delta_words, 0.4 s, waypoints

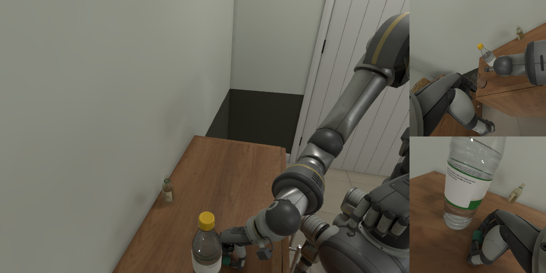R 48 580 336, -17 95 -26, -85 0 53, 14, tips 14 21 91, 14 58 92, 5 36 62, -8 34 56, -18 32 50. L 285 344 263, 0 100 0, 97 0 25, 48, tips 12 2 104, 13 -81 104, 5 -37 63, -8 -34 56, -18 -32 50. Camera 581, 0 52 85, 100 1 0

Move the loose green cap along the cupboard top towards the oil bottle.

R right 0 close 6t501503500i501492500m500500501r500500500l500500501 L right 0 open 1t500500500i500499500m500500500r500500500l500500499
